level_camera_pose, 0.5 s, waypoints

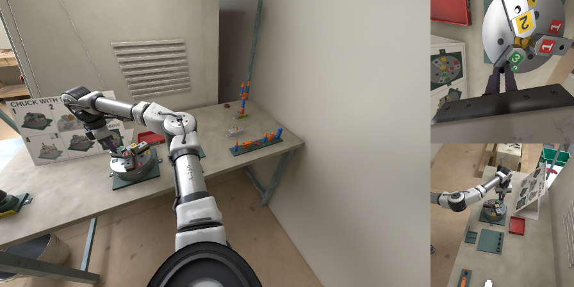R -440 428 443, -1 100 1, 68 1 -73, 12. Base. Camera 547, 0 67 74, 100 0 0
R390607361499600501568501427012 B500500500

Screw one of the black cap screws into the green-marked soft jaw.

R390607361500600501459501409000
